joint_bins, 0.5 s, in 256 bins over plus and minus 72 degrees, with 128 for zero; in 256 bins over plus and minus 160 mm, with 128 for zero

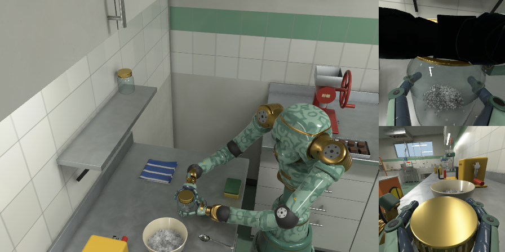R joints 15 30 -14 90 -65 34 -172, 480 -135 95, 70 72 0, 72 -70 0, 66, tips 0 -38 97, 0 38 97. L joints 56 8 -92 66 -82 -20 -128, 474 -154 41, 61 -79 -9, -79 -61 0, 63, tips 0 40 93, 0 -33 97. Torso joints 413. Camera 991 763 1118, -43 -72 -55, -86 52 -1

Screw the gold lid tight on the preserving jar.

128 128 128 127 128 128 128 177 128 126 127 128 121 128 128 128 128 128 128 128 128 147 128 128 128 128 128 128 128
